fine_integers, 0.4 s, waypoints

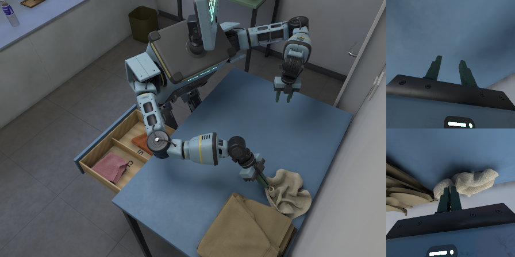R 729 -73 856, 63 27 -73, -40 92 0, 4. L 468 267 931, 1 -1 -100, 63 78 0, 41. Base. Camera 1080 -635 1962, -53 34 -77, 56 83 -3
72867,-7282,85596,-4884,23455,1929,389,46783,26712,93097,10465,29482,-43,4123,0,0,0

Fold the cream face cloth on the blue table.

70230,-5896,88375,-4550,23327,1851,164,46756,26729,93069,10465,29482,-41,4123,-1,-28,4
